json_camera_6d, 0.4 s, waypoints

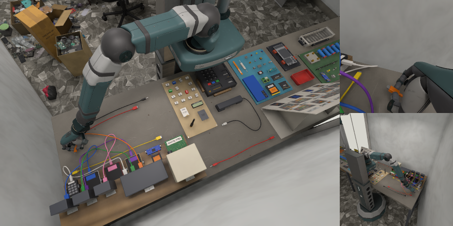R -458 181 852, 0 70 71, -99 8 -7, 1, tips 17 35 106, 19 56 108, 7 45 61. Base. Camera 1690, 3 -38 -93
{"arm": {"position": [-0.458, 0.181, 0.852], "rotation": [0.110, 0.705, -0.701, -0.994, 0.081, -0.074], "gripper": 0.001, "thumb": [0.017, 0.035, 0.106], "index": [0.019, 0.056, 0.108], "middle": [0.007, 0.045, 0.061]}, "base": [0.000, 0.000, 0.000]}

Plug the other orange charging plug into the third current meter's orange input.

{"arm": {"position": [-0.439, 0.104, 0.802], "rotation": [0.109, 0.699, -0.707, -0.994, 0.083, -0.071], "gripper": 0.001, "thumb": [0.020, 0.051, 0.097], "index": [0.022, 0.040, 0.097], "middle": [0.007, 0.045, 0.062]}, "base": [0.000, 0.000, 0.000]}
